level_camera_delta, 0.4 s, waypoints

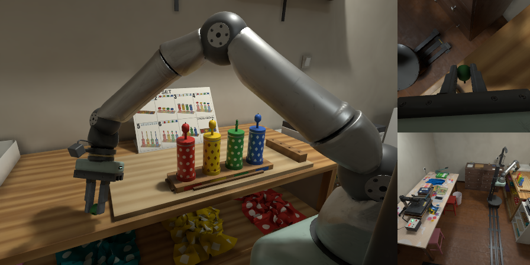R -260 365 465, -7 91 -42, -99 0 17, 22. Base. Camera 419, 0 33 95, 100 -1 0

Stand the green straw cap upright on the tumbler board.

R517494541549501491478 B500500500
